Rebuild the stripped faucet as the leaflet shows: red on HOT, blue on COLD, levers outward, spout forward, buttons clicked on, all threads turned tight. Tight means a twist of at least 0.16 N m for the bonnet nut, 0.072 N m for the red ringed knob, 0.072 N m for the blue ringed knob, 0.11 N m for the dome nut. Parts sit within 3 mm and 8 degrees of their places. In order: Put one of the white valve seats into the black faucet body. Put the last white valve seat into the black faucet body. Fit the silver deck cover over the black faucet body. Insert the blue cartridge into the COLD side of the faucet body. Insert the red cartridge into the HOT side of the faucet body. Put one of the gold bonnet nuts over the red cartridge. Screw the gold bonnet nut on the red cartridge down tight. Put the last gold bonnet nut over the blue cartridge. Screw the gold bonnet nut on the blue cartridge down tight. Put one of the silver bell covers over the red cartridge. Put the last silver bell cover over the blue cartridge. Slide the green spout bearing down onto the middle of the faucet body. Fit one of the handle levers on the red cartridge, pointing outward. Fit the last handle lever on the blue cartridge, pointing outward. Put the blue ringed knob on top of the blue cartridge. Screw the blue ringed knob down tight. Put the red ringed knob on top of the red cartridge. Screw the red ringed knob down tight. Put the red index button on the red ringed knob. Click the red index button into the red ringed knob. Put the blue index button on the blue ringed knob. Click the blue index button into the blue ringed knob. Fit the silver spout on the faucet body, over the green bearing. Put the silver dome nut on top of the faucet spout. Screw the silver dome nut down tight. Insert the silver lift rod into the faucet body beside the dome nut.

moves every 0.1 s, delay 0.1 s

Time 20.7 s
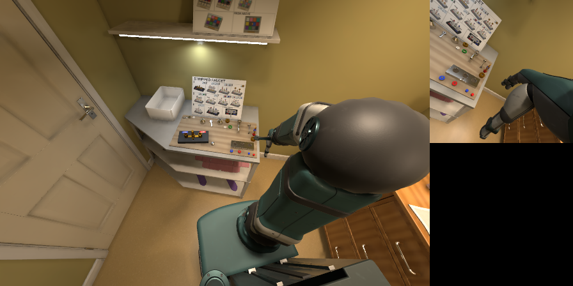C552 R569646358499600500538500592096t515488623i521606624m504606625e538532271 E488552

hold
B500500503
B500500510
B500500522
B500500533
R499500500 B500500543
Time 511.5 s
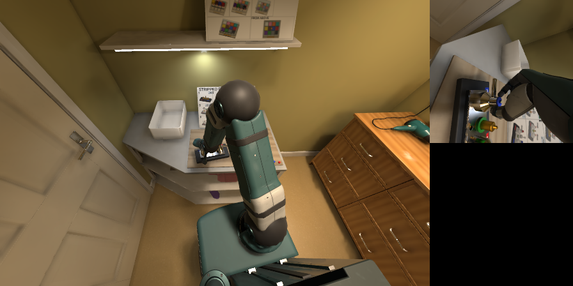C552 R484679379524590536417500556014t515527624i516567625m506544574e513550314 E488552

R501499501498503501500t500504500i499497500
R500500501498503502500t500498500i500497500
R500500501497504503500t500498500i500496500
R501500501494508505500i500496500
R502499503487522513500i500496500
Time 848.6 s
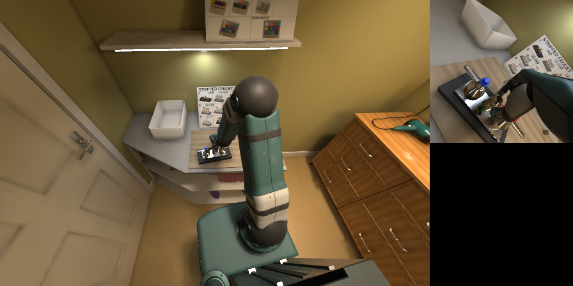C552 R501680380509600504460499592017t514524624i516569625m506543573e523548316 E488552

R496502495517465477500
R497501495515473482500
R498501498508486491500t501500500
hold
R500500500
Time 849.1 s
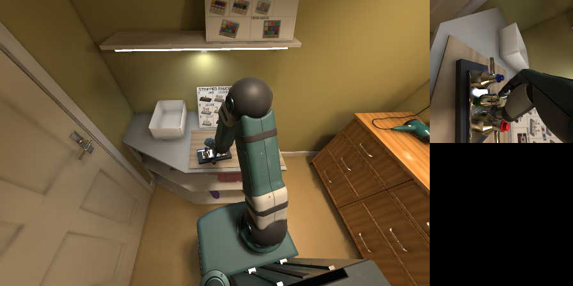C552 R500680380529590534424500565018t515524624i515570625m506543574e520549316 E488552

hold
hold
hold
R500492500499501501500
R500485500499503502500
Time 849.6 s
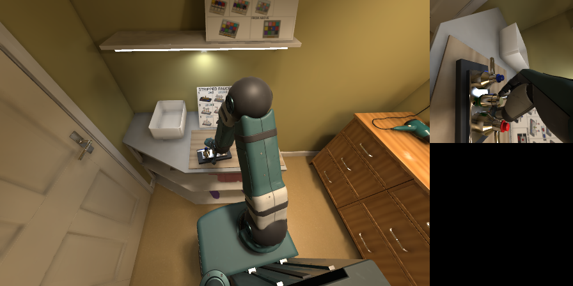C552 R500680380529590533424500565018t515524624i515570625m506543574e520549316 E488552

R501485501497507505500
R502491502495511508500
R502494502494514510500
R501494502494514510500
R501494502494514510500
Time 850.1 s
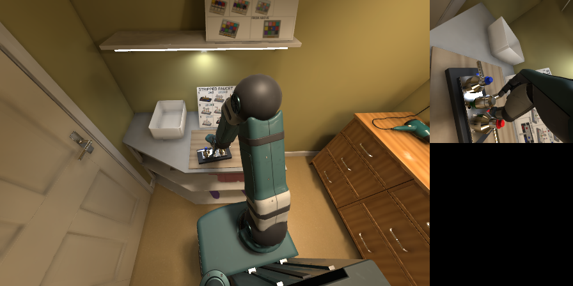C552 R500674380520596520439496579018t515524624i515570625m506543574e523545311 E488552

R502494502494515510500
R503495502494515510500
R502495501494514509500
R502494501495514509500
R502495502495513508500
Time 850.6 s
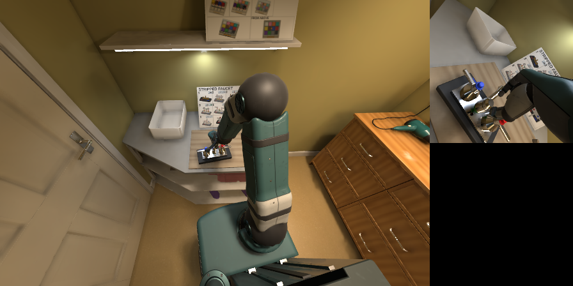C552 R501671380508599507460497592018t515524624i515570625m506543574e524544309 E488552

R502496501496510506500
R501498501498507504500
hold
hold
R500500500500500500500
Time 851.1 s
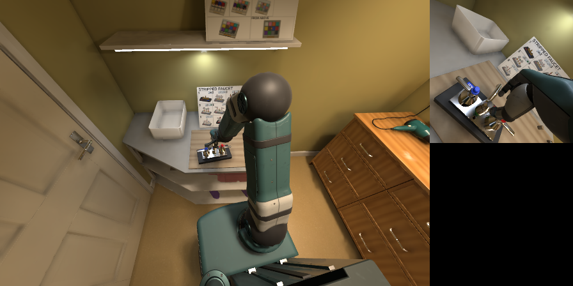C552 R501670381500600502473498596018t515524624i515570625m506543574e525543308 E488552

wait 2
Rt500499501i500502501
Rt500491502i500510502
Rt500479502i500523501
Rt500470499i500529498
Rt500473497i500524497
hold
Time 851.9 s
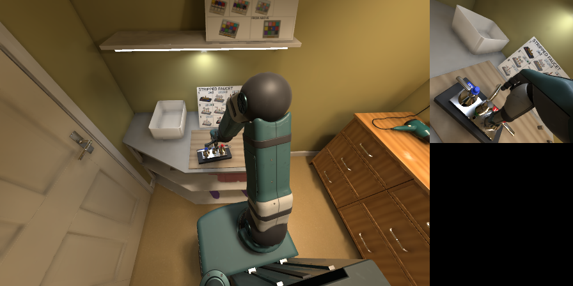C552 R501670381500600502473498596056t515499626i515597626m506543574e525543308 E488552

hold
hold
Ri500502499
R500494500t500511501i500487501
R500485500
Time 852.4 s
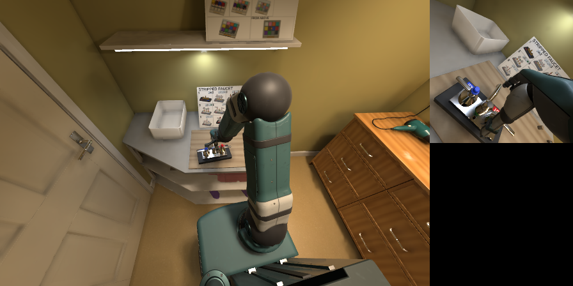C552 R501669380500600502473498596066t515491624i515600625m506543574e525543307 E488552

R500474500t500513500i500489499
R501466500t500510495i500491489
R501466500t500511489i501488482
R500473500t501512484i501490485
R500483500t501510487i501491492
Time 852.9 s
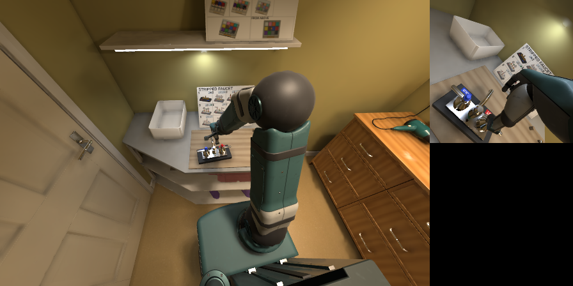C552 R501654381500600502473498596034t516512614i516578610m506543574e528537296 E488552

Rt501512492i501490498
Rt501510497i502489500
Rt501511499i501495500
Rt500503500i500500499
Rt500498499i500498498m500500499
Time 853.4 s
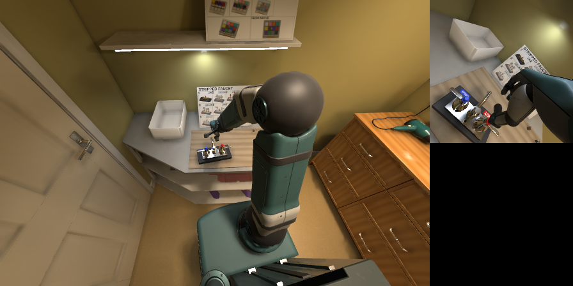C552 R501652381500600502473498596014t517527607i518567608m506543574e529536294 E488552

Rt500498500i500498500m500501500
Rt500502500 B500500499
Rm500500501 B500500495
Rt500501499i500498499 B500500489
Rt501505498i501494498m500500498 B500500482
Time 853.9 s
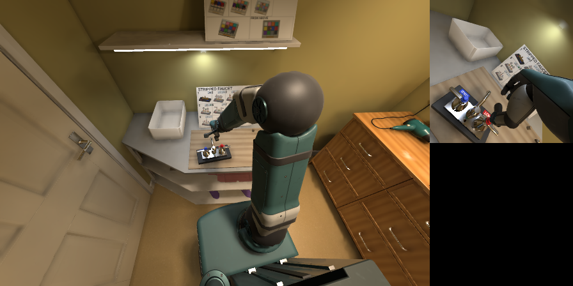C552 R501652381500600502473498596013t517527607i518565608m506544574e529536294 E488552

Rt500501500i500499500m499500500 B500500476
Rt501505499i501496499m500500498 B500500470
Rt500500501i499503501m500500501 B500500464
B500500458
R501500500i499503501 B500500453
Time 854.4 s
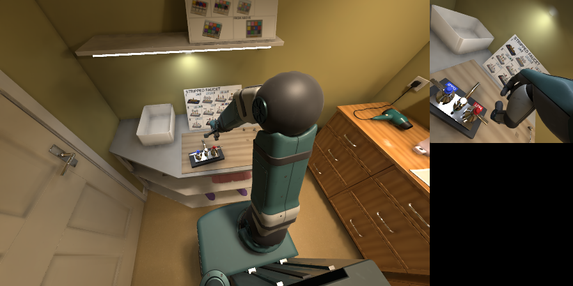C552 R501652381500600502473498596008t518530606i518563607m506543573e528536294 E488552

Rt500499500m500500501 B500500448
B500500443
B500500438
B500500434
B500500430
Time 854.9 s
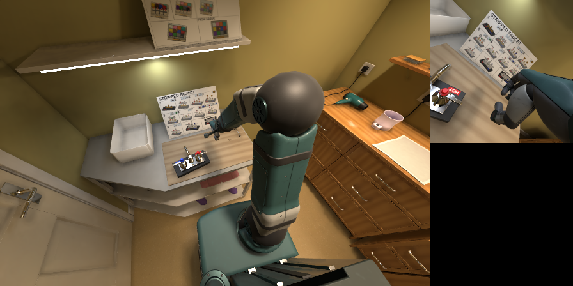C552 R501652381500600502473498596010t517529606i518565608m506543574e529536294 E488552

B500500426
R501500501 B500500422
B500500420
B500500418
B500500415
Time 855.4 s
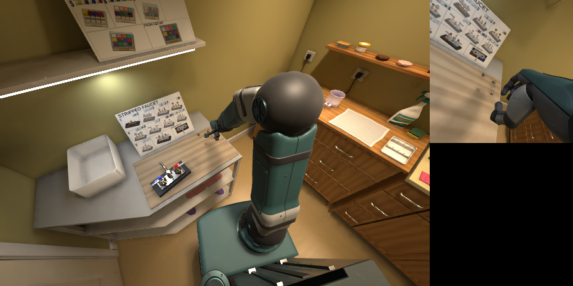C552 R501652381500600502473498596010t517529606i518565608m506543574e528536294 E488552

B500500414
B500500412
B500500411
B500500411
B500500412
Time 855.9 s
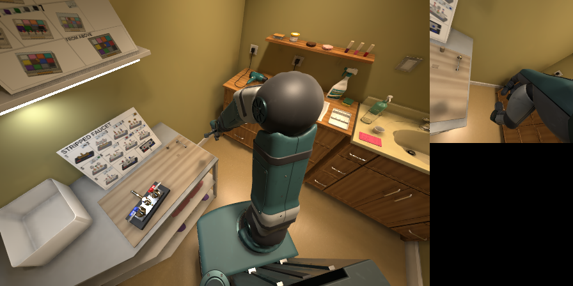C552 R501652381500600502473498596010t517529606i518565608m506543574e529536294 E488552

B500500413
B500500413
B500500415
B500500417
B500500420
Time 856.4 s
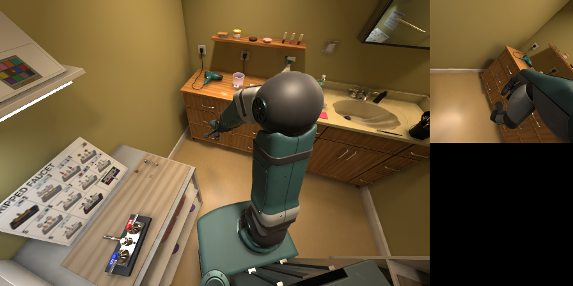C552 R501652381500600502473498596010t517529606i518565608m506543574e528536294 E488552

B500500423
B500500426
B500500429
B500500433
B500500437
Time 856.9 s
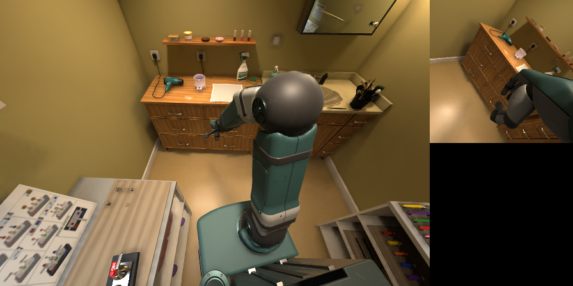C552 R501652381500600502473498596010t517529606i517565608m506543574e529536294 E488552

B500500443
B500500448
R500500499 B500500453
B500500459
R500499500 B500500464
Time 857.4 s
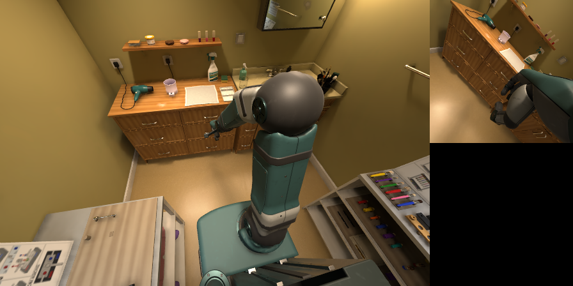C552 R501652381500600502473498596010t517529606i518565608m506543574e528536294 E488552

B500500470
R500500500 B500500476
B500500482
R499500500 B500500488
hold
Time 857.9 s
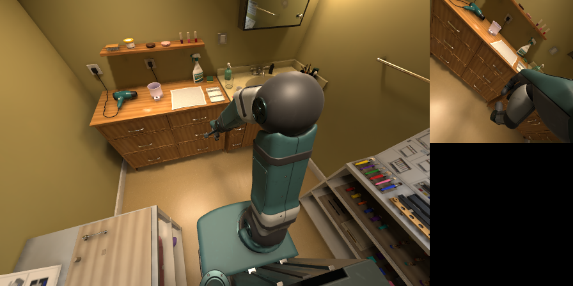C552 R501652381500600502473498596010t517529606i518565608m506543574e529536294 E488552

R500500500
hold
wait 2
B504500500
B511500500
B521500501
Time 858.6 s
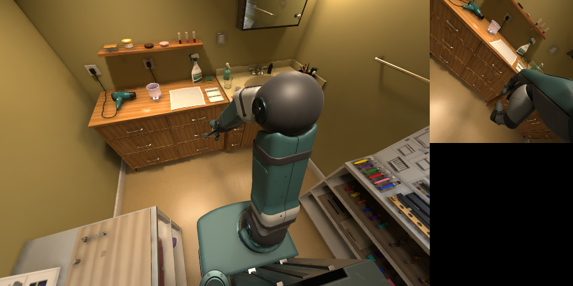C552 R501652381500600502473498596010t517529606i518565608m506543574e529536295 E488552

B531500502
B540500503
B548500504
B555500505
B561500505
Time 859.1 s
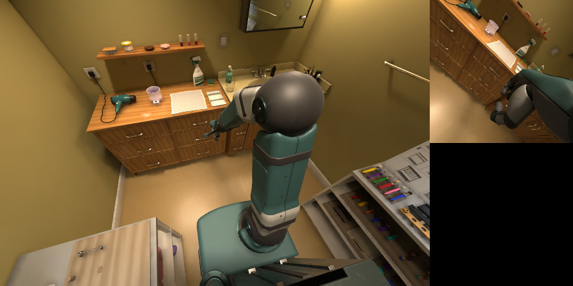C552 R501652381500600502473498596010t517529606i518565608m506543574e529536295 E488552

B566500505
B570500505
B571500505
B571501505
B570501505
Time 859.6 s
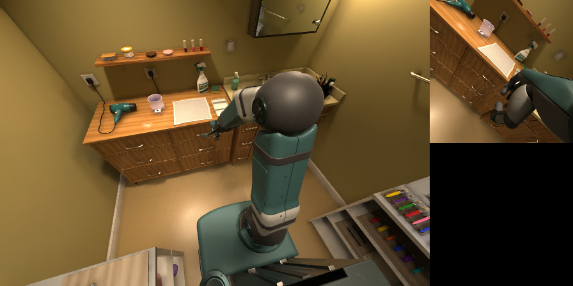C552 R501652381500600502473498596010t517529606i518565608m506543574e529536294 E488552

B568500504
B565500503
B560500504
B554500504
B547500503
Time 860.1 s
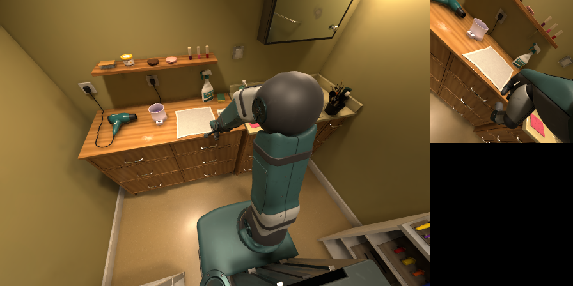C552 R501652380500600502473498596010t517529606i518565608m506543574e529536294 E488552

B539500504
B529500503
B520500502
B511500500
B504500501
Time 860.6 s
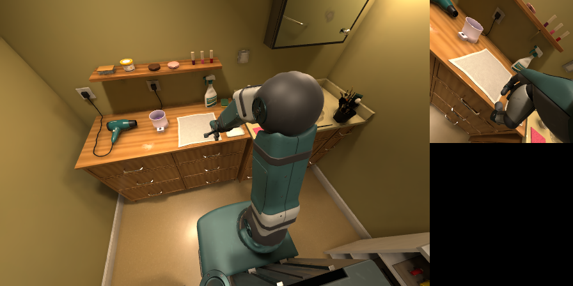C552 R501652381500600502473498596010t517529606i517565608m506543574e529536294 E488552

B501500506
B503500513
B506500520
B508500526
R499500500 B510501533
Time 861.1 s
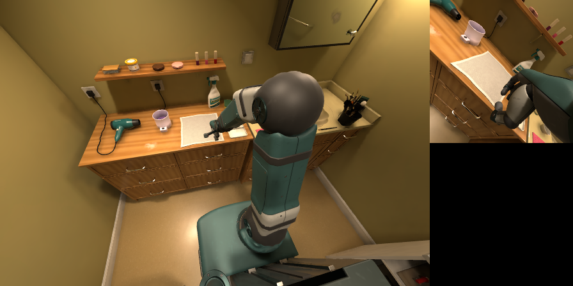C552 R501652381500600502473498596010t517529606i517565608m506543574e529536294 E488552

B512501539
B514501545
B515501550
B517501556
B518501561
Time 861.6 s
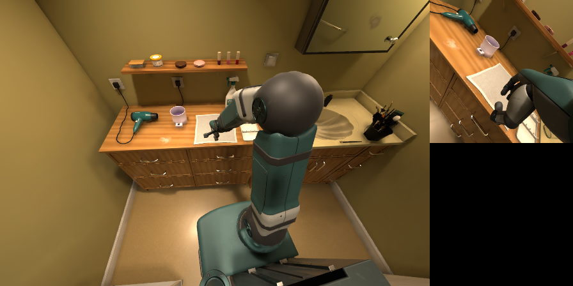C552 R501652380500600502473498596010t517529606i517565608m506543574e529536294 E488552

R499500500 B520501565
B521502570
B522502574
B523502576
B524502578
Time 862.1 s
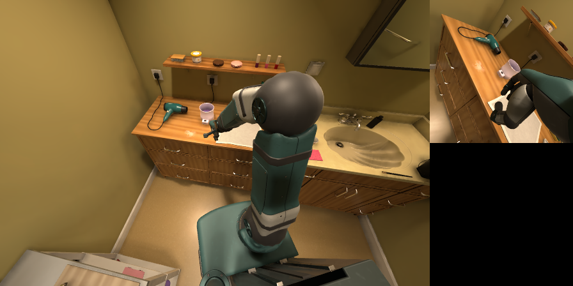C552 R501652380500600502473498596010t517529606i518565608m506543574e529536294 E488552

B525502582
B525502584
B526503585
B526503587
R499500500 B526503585
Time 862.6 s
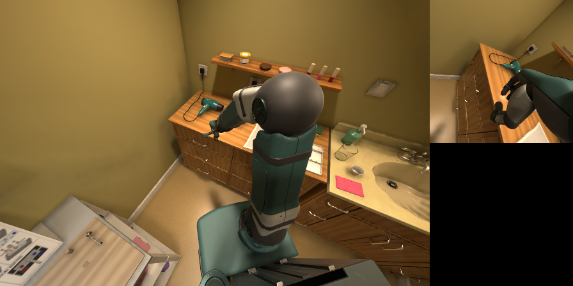C552 R501652381500600502473498596010t517529606i517565608m506543574e527536295 E488552

B526503584
B526503585
B525503583
B525503582
B524503580
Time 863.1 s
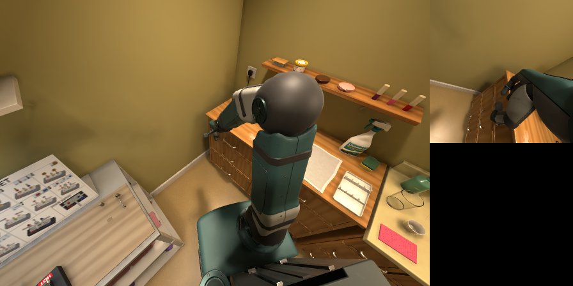C552 R500652380500600502473498596010t517529606i517565608m506543574e529536294 E488552

B523503577
B522502574
B522502571
R500500500 B521502568
B519502564
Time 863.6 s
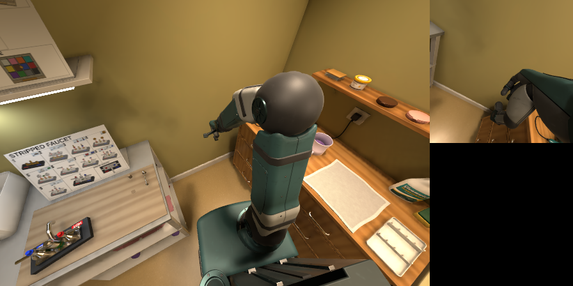C552 R500652381500600502473498596010t517529606i517565608m506543574e529536294 E488552

B517502559
B516502554
R500500500 B514502549
B512502542
B511502536
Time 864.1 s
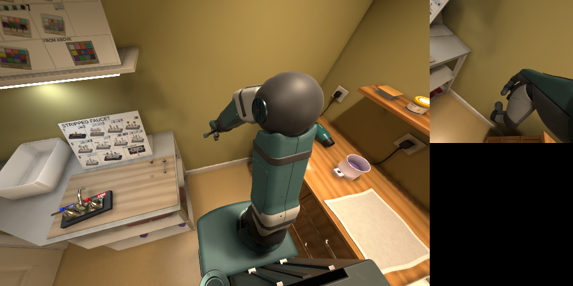C552 R501652380500600502473498596010t517529606i517565608m506543574e529536294 E488552

B509502531
R500500500 B507501524
R501500500 B505501518
B503501513
R501500500
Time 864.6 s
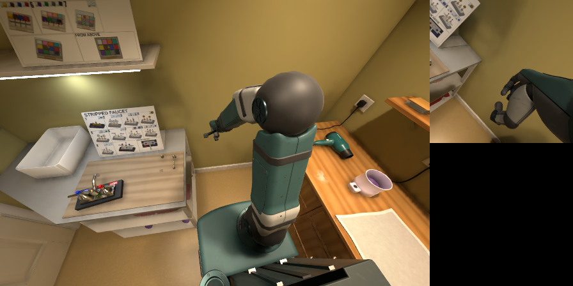C552 R501652381500600502473498596010t517529606i517565608m506543574e529536294 E488552

hold
hold
hold
hold
hold
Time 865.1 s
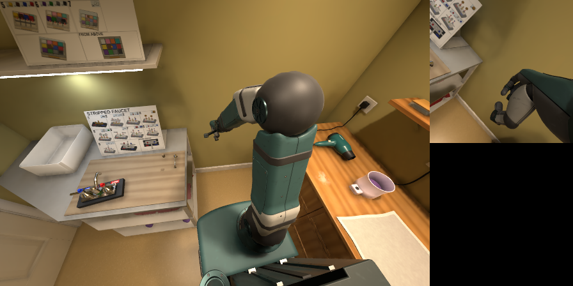C552 R501652381500600502473498596010t517529606i518565608m506543574e529536294 E488552

hold
B500500500 E501500
E516502
E544505
E579509
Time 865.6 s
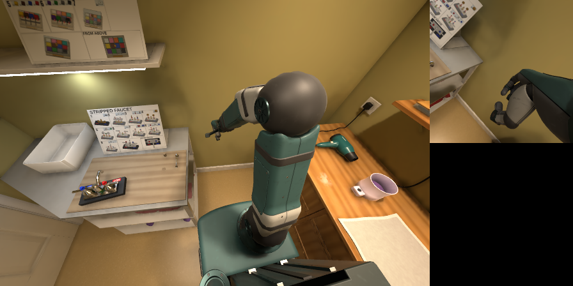C552 R510652380500600502478498598010t517529606i518565608m506543574e533536293 E491552

E609512
E627514
E627514
E611512
E579508
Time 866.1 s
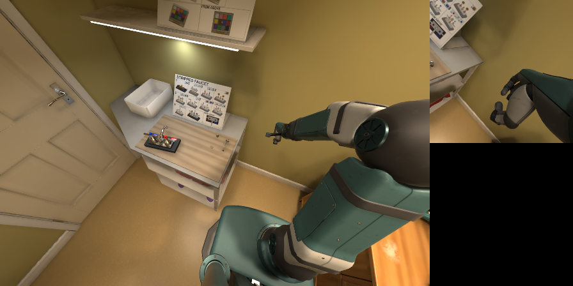C556 R588651354501600502533498595010t517529606i517565608m506543574e561535267 E523555

hold
hold
hold
hold
hold
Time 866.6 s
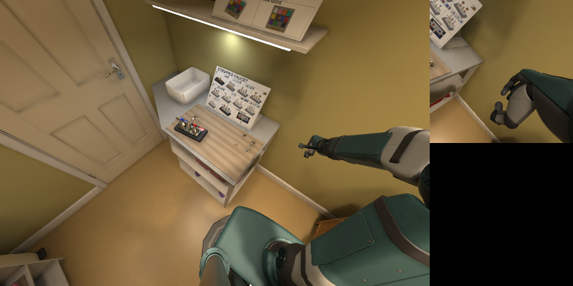C557 R612650333501600502552498586010t517529606i517565608m506543574e568535254 E535557

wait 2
R497503505499497499500t500501500i500498500
R493507510497493497500t501505498i501495498m500500498
R489511517496488496500t500502499i500498499m500500499
R486513521495485495500t501506498i501495498m500500498
R484514523495483494500t500500501i500499500m500500501
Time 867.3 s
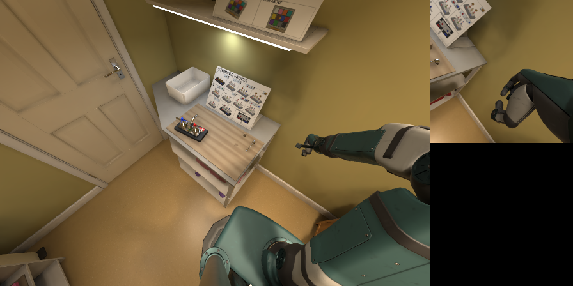C557 R610653337505600498543499590006t518532605i518562607m506543573e569536258 E535557

R482515523495483494500t500503499i501496499m500500499
R481515522495483494500t499497502i499502502m500500502
R480515522495482494500
R479515523495482494500
R478515523496482494500
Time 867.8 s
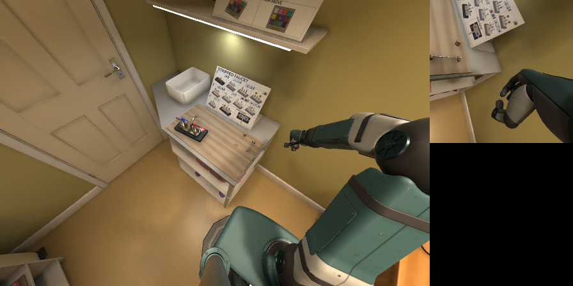C557 R601661348518598492513506599005t518533606i518561608m506543574e570541269 E535557

R478515521496483494500
R477515520496483494500
R476515520496482494500
R476516521496482494500
R475516520497482494500
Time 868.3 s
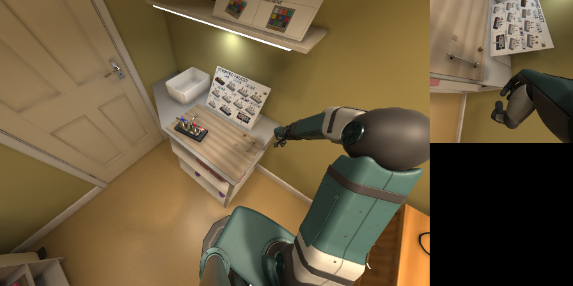C557 R591669359532595491482515597006t517531607i518562608m506543574e567548280 E535557

R475515519497482494500
R474515518497483494500
R473515518497482494500
R473516517497482494500
R472517516497482494500
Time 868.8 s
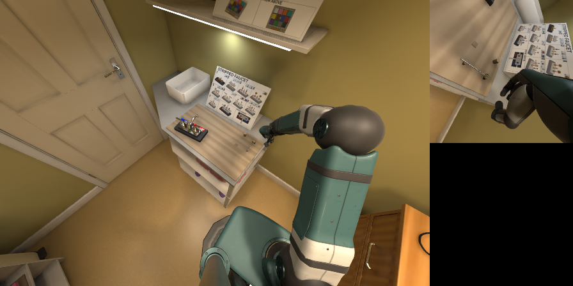C557 R577678371545589499452526584006t517531607i518562608m506543574e561557292 E535557

R472518515497483494500
R474520514498484495500
R482520510499489496500
R490518505500494498500
R495510501
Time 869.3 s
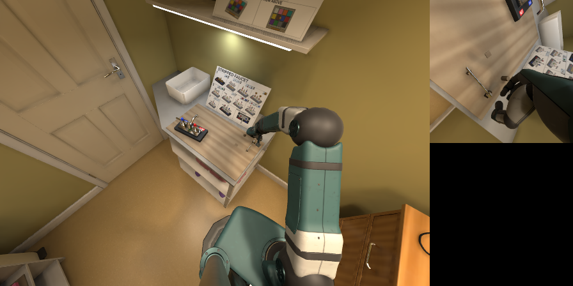C557 R567688378553585508435534567006t517531607i518562608m506543574e557566299 E535557

R498503500
R499500500500500500500
hold
hold
R500500499
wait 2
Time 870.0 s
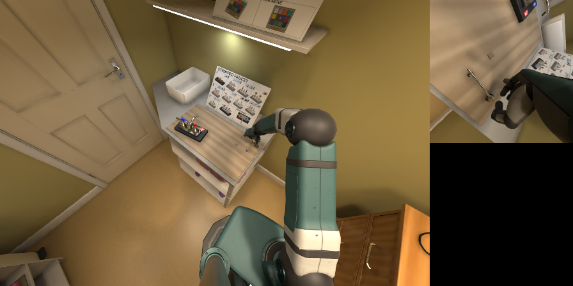C557 R566689378553585509434534567006t517531607i518562608m506543574e556567300 E535557

hold
hold
hold
R500500501
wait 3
R502508498
R504515498
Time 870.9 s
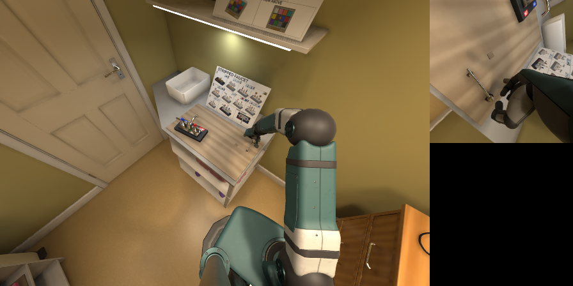C557 R566690378553585509434534567006t517531607i518562608m506543574e557568300 E535557

R504516499
R502513500
R500512499
R500511500
R500511500
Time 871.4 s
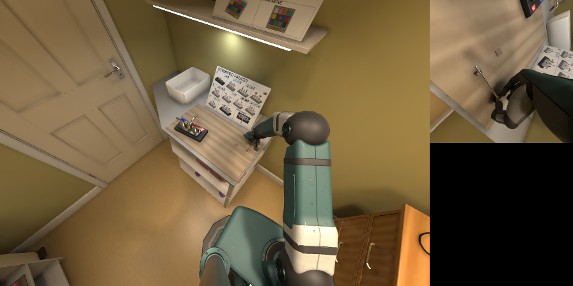C557 R567697378553584508434535567006t517531607i518562608m506543574e557571303 E535557

R500509500
R500505500
hold
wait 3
Rt500505500i500495500
hold
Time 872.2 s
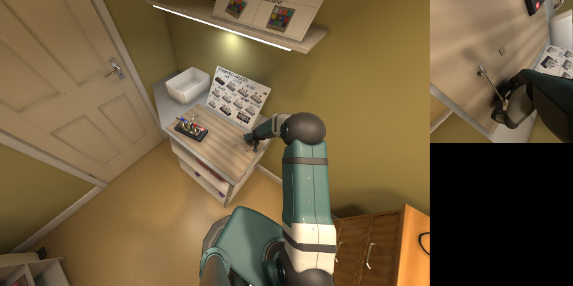C557 R567700378553584508434535567006t517531607i518562608m506543574e557574304 E535557

Ri501494500
Ri501494500
Ri500500499
Rt500497499i500499499
Rt500499498i500497498m500500499
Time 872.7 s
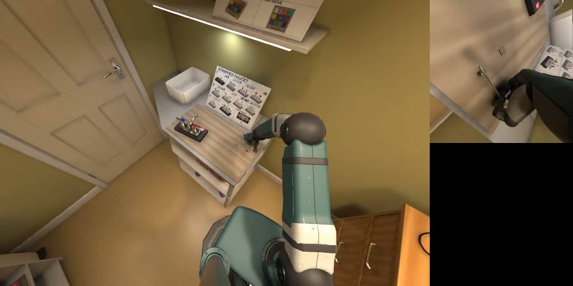C557 R567700378553584508434535567000t517536607i519555609m506543574e557574304 E535557

Rt501501499i501496499m500500497
Ri501496499
R500500499m500500497
Ri500497499m500500497
Rt500502499m500500497
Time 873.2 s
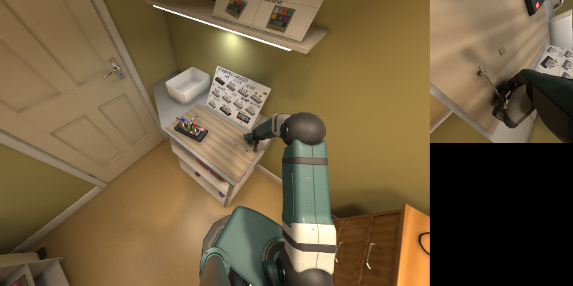C557 R567700378553584508434535567000t518536606i519553607m506543571e557574304 E535557

R500497500i500497499m500500497
R500492500t500502499m500500497
R500486500
R500481500t500503499i501497498m500501498
R500480500
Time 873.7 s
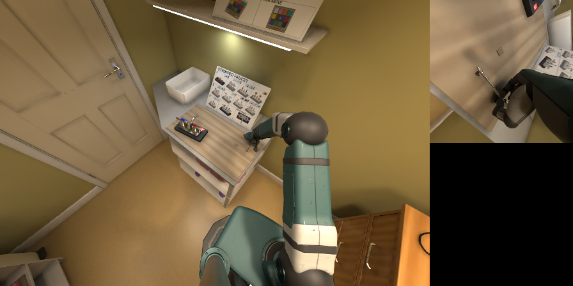C557 R567696378553584508434535567000t518536606i519552608m507543566e557570302 E535557

R500483500m500501499
R500489500i500497499m500500499
hold
hold
hold
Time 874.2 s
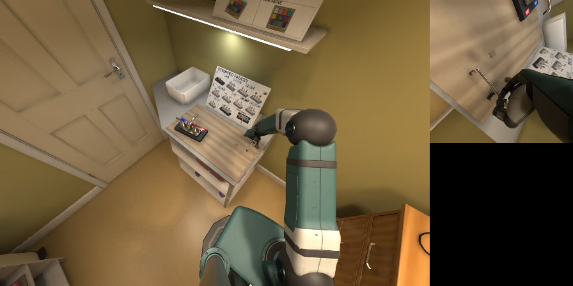C557 R567690378553584508434535567000t518537606i519552608m507544565e557567300 E535557

hold
hold
R492501503501503502500
R482502507502505504500
R470504511503507507500
